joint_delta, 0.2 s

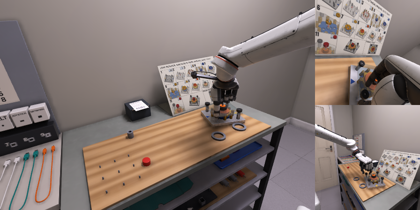R joints 17 -1 115 -51 51 54, 553 -229 887, 1 -1 -100, 48 -88 1, 23, tips 21 35 176, 21 97 178, 9 63 97, -14 58 86, -31 56 79. Torso joints 332. Base. Camera 187 414 1257, 71 -56 -42, -65 -76 -8

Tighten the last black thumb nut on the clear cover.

R500500500500500500496t500502500i500498500m499499507r500497505l500501503 B500500500
